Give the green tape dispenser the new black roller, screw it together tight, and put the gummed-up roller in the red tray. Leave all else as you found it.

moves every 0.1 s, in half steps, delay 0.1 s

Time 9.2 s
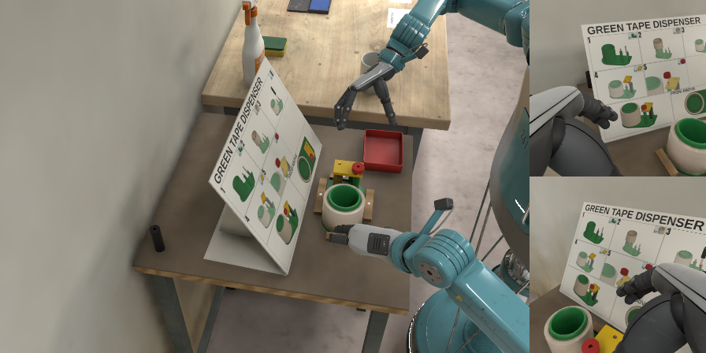C547 R550701479503577436400500495096t515488623i523606624m506606625e613671573 L541705402512579561598500481096t515512623i521394624m504394625e613691324

hold
hold
Li501500500m501500500
Li502500500
Li502500500m502500500
hold
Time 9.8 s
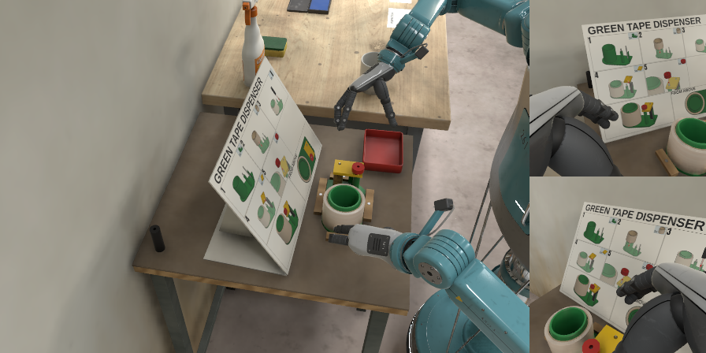C547 R550701479503577436400500495096t515488623i523606624m506606625e612671572 L541705402512579560598500481096t515512623i523394624m506394625e613691323

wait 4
L494498498
L478494491501496504500
L453490482500494508500e485510514
L432486471501490511500e476516524
L414484461501486511500e468518530
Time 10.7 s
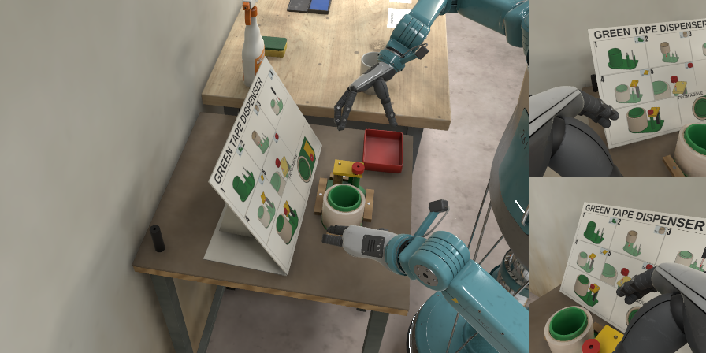C547 R550701479503577436400500495096t515488623i523606624m506606625e613671572 L534703399507579561599504484096t515512623i523394624m506394625e610693326

L403484454501484511500e462518536
L399488448502482509500e457520545
L401500447502482507500e455520551
L409514449503484503500e457518554
L419526457505486497500e458514556
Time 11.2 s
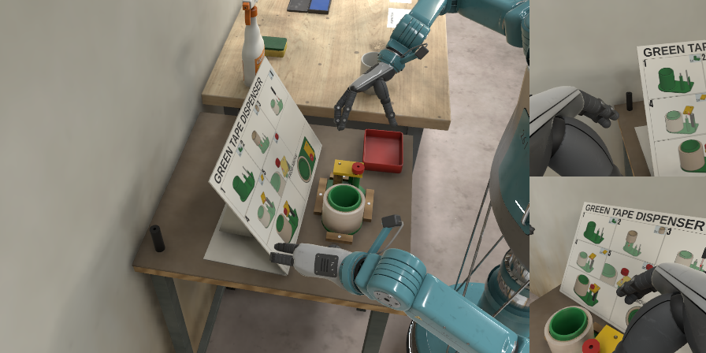C547 R550701479503577436400500495096t515488623i523606624m506606625e612671572 L508701387492578563599511498096t515512623i523394624m506394625e598697338

L434538470504488493500e462510557
L449546482505492491500e467508553
L464550493503496490500e473506546
L476546503503498490500e478504539
L485536508502500492500e484504531
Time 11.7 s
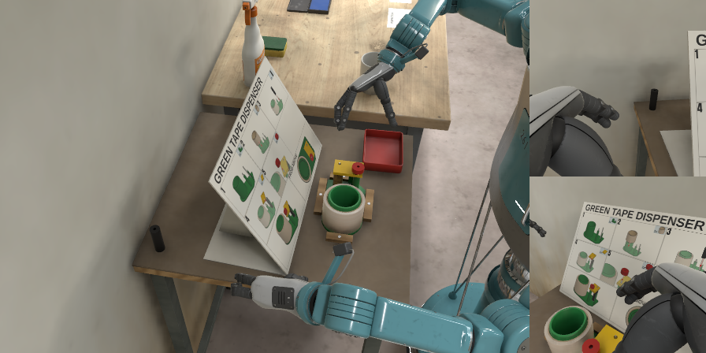C547 R550701479503577436400500495096t515488623i523606624m506606625e612671572 L494712381494575566600503505096t515512623i523394624m506394625e590699352

L492524506502500494500e490502520
L497510503
hold
L500500500
hold
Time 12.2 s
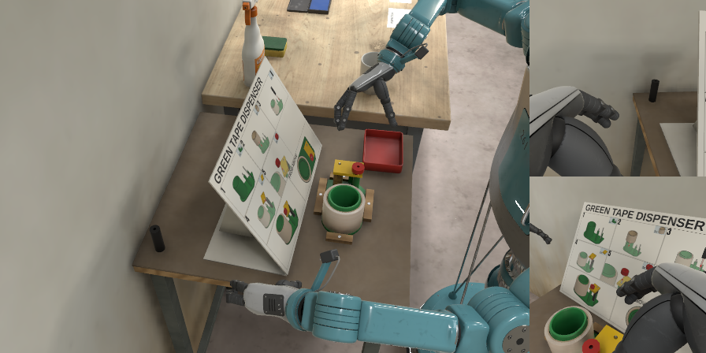C547 R550701479503577436400500495096t515488623i523606624m506606625e612671572 L493716382497574567600500505096t515512623i523394624m506394625e588699354

hold
L501500498
L503500497 B500500498
L504500493500498500500 B500500497
L507500490 B501500495
L508500486500496500500 B501501494
L509500484 B501501493
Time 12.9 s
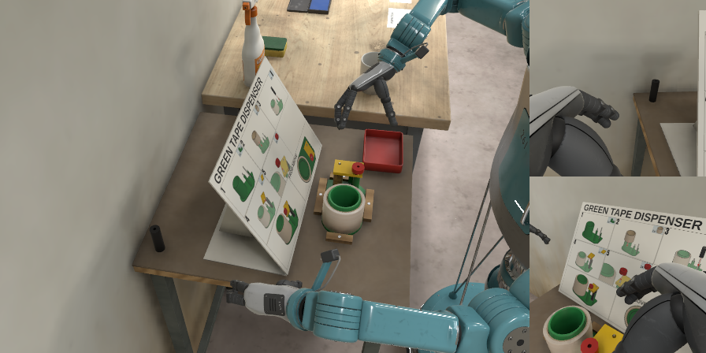C547 R550701480503577436400500496096t515488623i523606624m506606625e614671573 L493716383497574567600500505096t515512623i523394624m506394625e589700353

L512500481500496500500 B501502491
L513500479500496500500 B502502490
L514502475500496500500 B502502489
L516500474500494500500 B502502487
L519500470500494500500 B502502486
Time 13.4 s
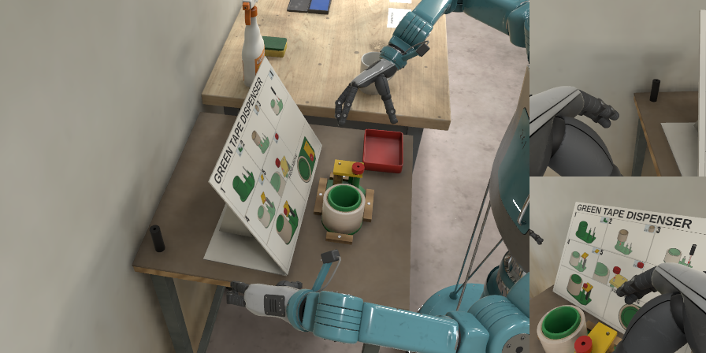C547 R550701483500577436400500500096t515488623i523606624m506606625e618671574 L493716382496574567600500506096t515512623i523394624m506394625e588703351

L521500467500494500500 B503502485
L521500467500494500500 B503502484
L522500463500492500500 B503503482
L524500461500492500500 B503503481
L525500458500492500500 B503503481
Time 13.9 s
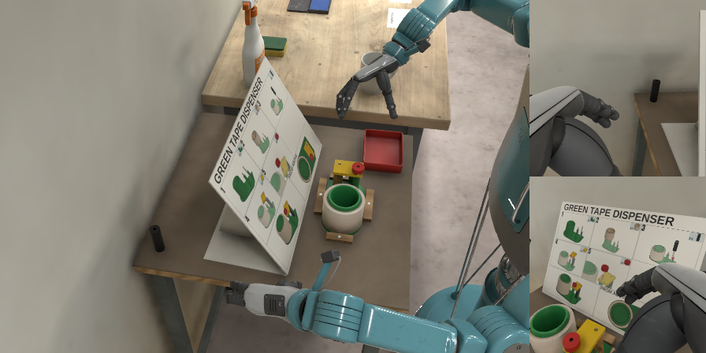C547 R551701489496577436400500506096t515488623i523606624m506606625e625671575 L493716382496575566600500506096t515512623i523394624m506394625e587706348

L527500458500492500500 B503503480
L528500456500492500500 B503503479
L528500454501492498500 B503503478
L529500452502492499500 B503503478
L531500453500490500500 B504504477
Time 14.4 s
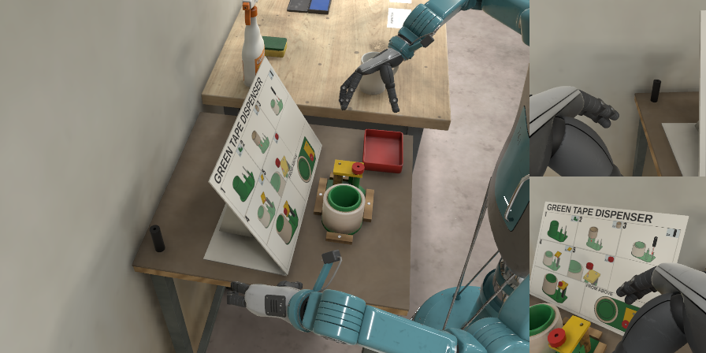C547 R554701496491577436401500514096t515488623i523606624m506606625e634671576 L493716382496574567600500506096t515512623i523394624m506394625e586708344

L532502451500490500500 B504504476
L532502449500490500500 B504504476
L532500449500490500500 B504503476
L532500449500490500500 B504503476
L532500449501490498500 B504504476
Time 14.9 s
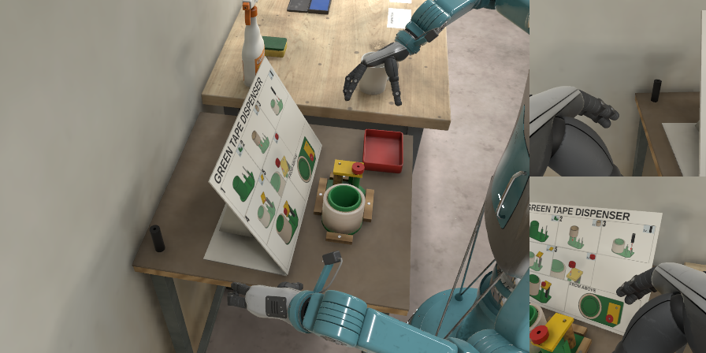C547 R556701503485577437403500523096t515488623i523606624m506606625e644671576 L493716382495574567600500506096t515512623i523394624m506394625e586710340

L533500447500490500500 B504504475
L533500447500490500500 B504504475
L532500449500490500500 B504504475
L532500451501492498500 B504504476
L532502449501492498500 B504503476
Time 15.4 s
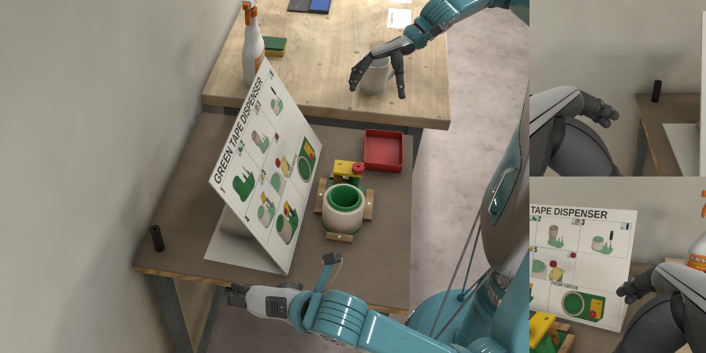C547 R560701511480577439405500532096t515488623i523606624m506606625e654671575 L493716381495574567600500507096t515512623i523394624m506394625e585711338

L532500451500490500500 B503503477
L531500453500490500500 B503504477
L531500453498492499500 B504504477
L529502452498492499500 B504503478
L528502456500492500500 B503503479
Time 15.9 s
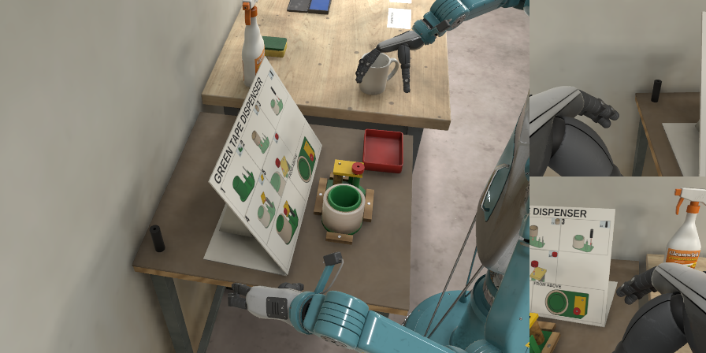C547 R564701518474577441408500540096t515488623i523606624m506606625e663671573 L494716381496574567600500506096t515512623i523394624m506394625e585712339

L527500458500492500500 B503503480
L527498458500492500500 B503503480
L524500461501492498500 B503503481
L523502465501492498500 B503503482
L521500465500492500500 B503503483
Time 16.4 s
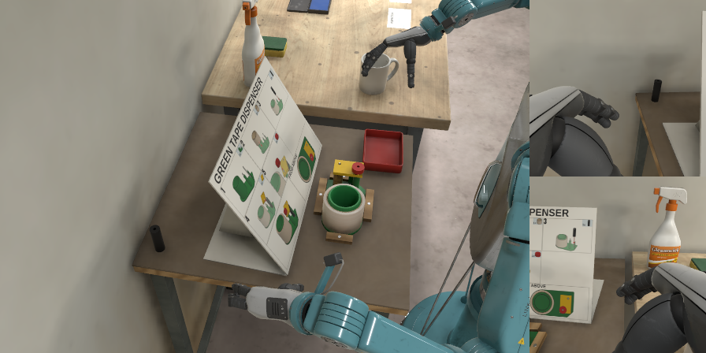C547 R569701523470577443412500547096t515488623i523606624m506606625e671671571 L494716381496574567600500506096t515512623i523394624m506394625e584714341

L521500467500494500500 B503502484
L519500470500494500500 B502502486
L518500474 B502502487
L516500476498496499500 B502502488
L513500477498496499500 B502502489
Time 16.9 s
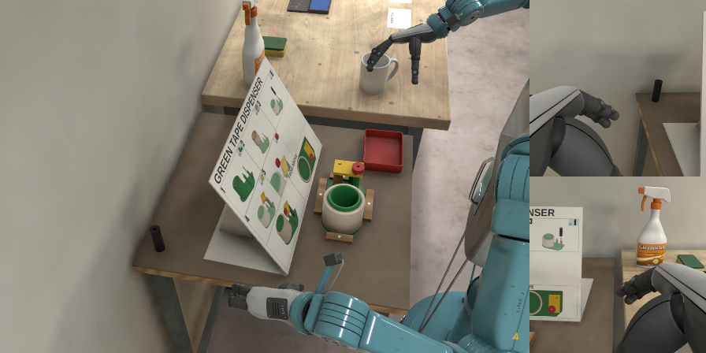C547 R572701527467577445414500552096t515488623i523606624m506606625e677671569 L494716381496574567600500506096t515512623i523394624m506394625e584716343

L510500480500496500500 B501502491
L510500482500496500500 B501501492
L508502486 B501501494
L507500490500498500500 B501501495
L504500493 B501500496
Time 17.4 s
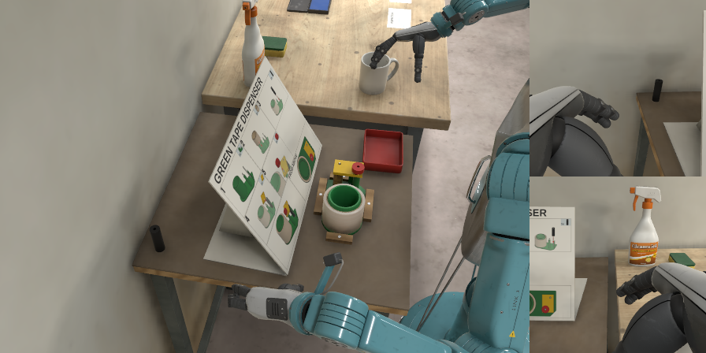C547 R574701529465577446416500554096t515488623i523606624m506606625e680671568 L494716381495575567600500506096t515512623i523394624m506394625e584716344

hold
L502500499
hold
hold
hold
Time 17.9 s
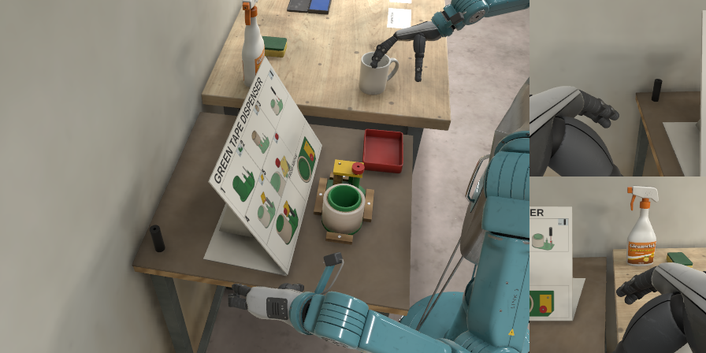C547 R574701529465577446416500555096t515488623i523606624m506606625e680671568 L494716381496574567600500506096t515512623i523394624m506394625e584716345

L498500501i500502501m500501500
L491502503502500501500t500495501i500509501m500506500
L479506508504498501500t500489501i500514501m500512500
L457510516506496500500t500488501i501512500m500512500
L438516525508494500500t500487500i501510500m500512500
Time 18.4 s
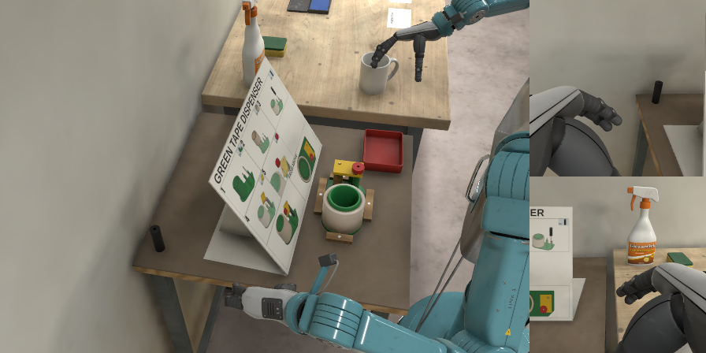C547 R574701530465577446416500555096t515488623i523606624m506606625e680671568 L489717383495573569600500507080t515502624i523408626m506405625e580716346

L420520530512492502500t500488500i500511500m500512500
L410524535513492504500t500488500i500511500m500512500
L405524538513492504500t500488500i500511500m500512500
L402524539514490502500t500489500i500505500m500511500
L403524537514490502500t500497500i500505500m500505500
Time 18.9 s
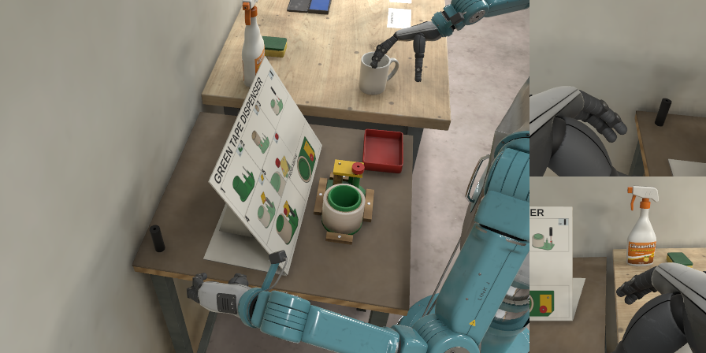C547 R574701530465577446416500555096t515488623i523606624m506606625e680671568 L466723392489564576599500514045t515484624i524424626m506423625e564716354

L403526537513490504500t500498500m500503500
L402526539515490505500t500498500m500502500
L406526542514490502500t501484497i499508498m500509498
L417524546512490502500t500499500i500501500m500501500
L432522552510492503500t500502500i500498500m500498500
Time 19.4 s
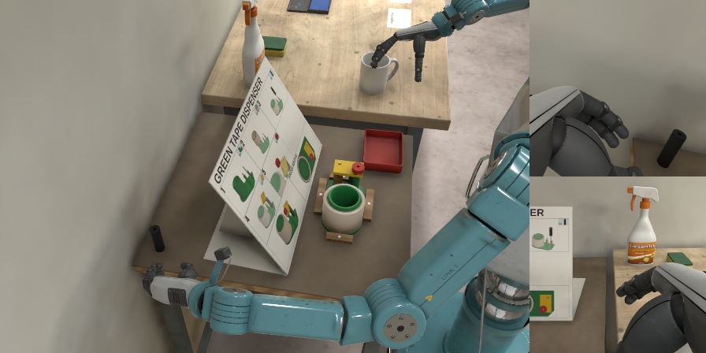C547 R574701530465577446416500555096t515488623i523606624m506606625e680671568 L441729403482553583598499521028t516474623i523430625m506431624e545711370

L453518557508494502500
L471514556
L484512552
L492508546499498502500
L497506539
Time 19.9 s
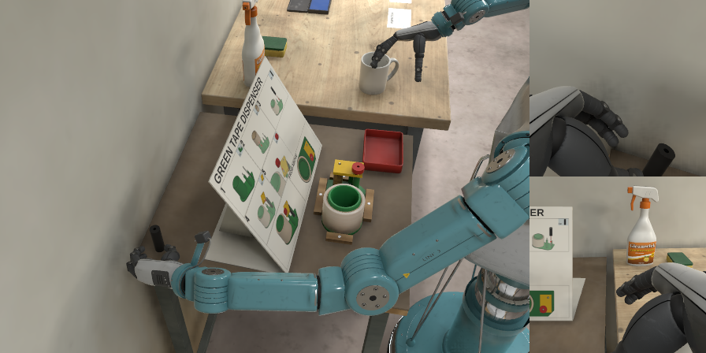C547 R574701530465577446416500555096t515488623i523606624m506606625e680671568 L433733417480550584597500524038t515480624i524427625m506427625e539709382

L500504527
L502502515
L501502504
hold
hold
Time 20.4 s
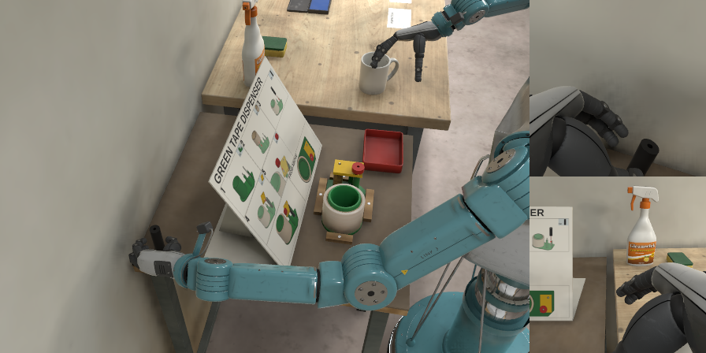C547 R574701530465577446416500555096t515488623i523606624m506606625e680671568 L433733421479550584597500524038t515480624i524427625m506427625e539710384

L498500508
L495502517
L493506523
L492506527
L492506525
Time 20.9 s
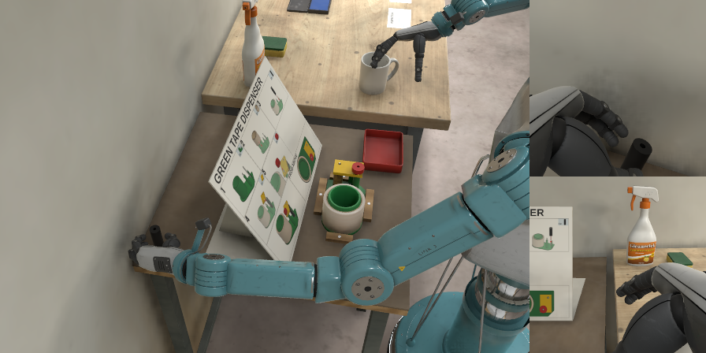C547 R574701530465577446416500555096t515488623i523606624m506606625e680671568 L432734425479550584597500524038t515480624i524427625m506427625e538708387

L494502521
L497502511
hold
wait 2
Lt500496500i500504500m500504500
hold
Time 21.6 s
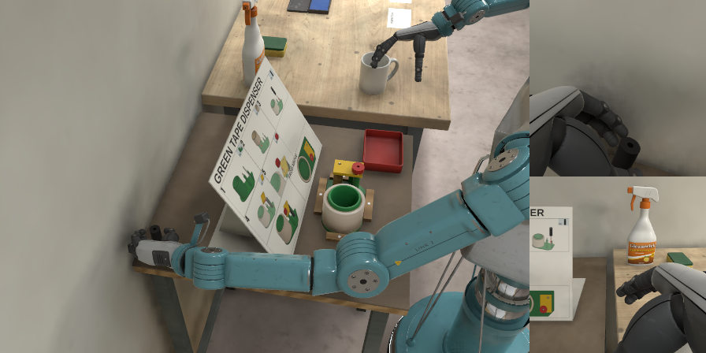C547 R574701530465577446416500555096t515488623i523606624m506606625e680671568 L431735428479550584597500524038t515479624i524427625m506427625e537708389

Lt500496500i500504500m500504500
Lt500497500i500504500m500504500
Lt500497500i500504500m500504500
Lt500497500i500504500m500504500
Lt500497500i500504500m500504500
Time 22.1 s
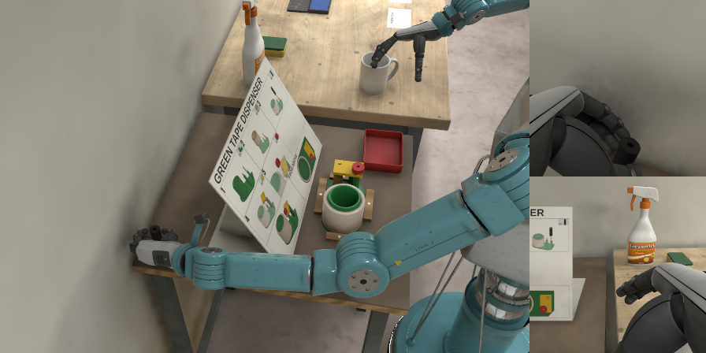C547 R574701530465577446416500555096t515488623i523606624m506606625e680671568 L431735428479550584597500524026t516474624i524433625m506433625e537708389

Lt499497500i500504500m500504500
Lt499497500i500504500m500504500
Lt500501500i500505500m500504500
Lt500501500i500505500m500499500
Lt500495499i500501499m500501499
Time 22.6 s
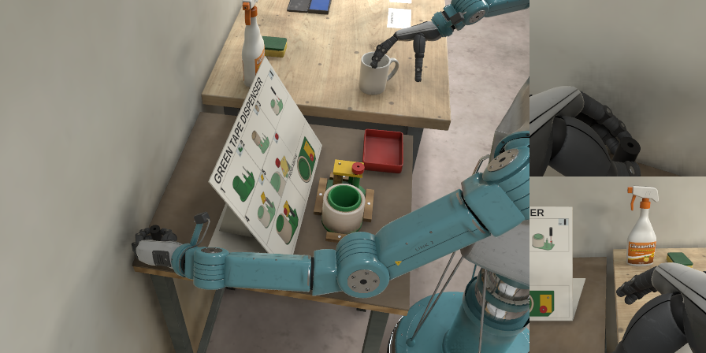C547 R574701530465577446416500555096t515488623i523606624m506606625e680671568 L431735428479550584597500524019t515473624i524439626m506439625e537708389

Lt501488497i499501498m500503498
Lt501484496i499504498m500506498
L501498498t501487497
L501492498t501489497
L501488496i499506498
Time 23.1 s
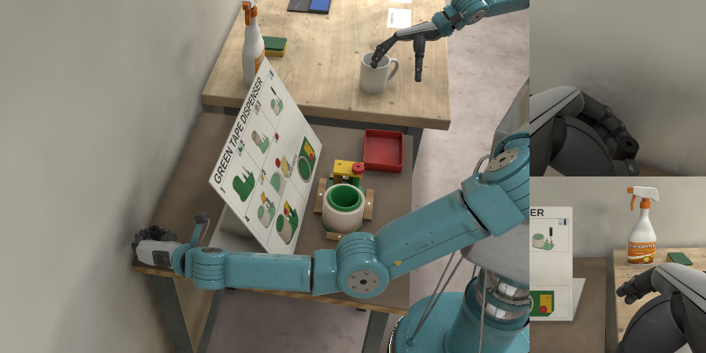C547 R574701530465577446416500555096t515488623i523606624m506606625e680671568 L431735428479550584597500524016t516469624i524439625m506438625e537708389

L499488496
L499490498
hold
L500498500
hold
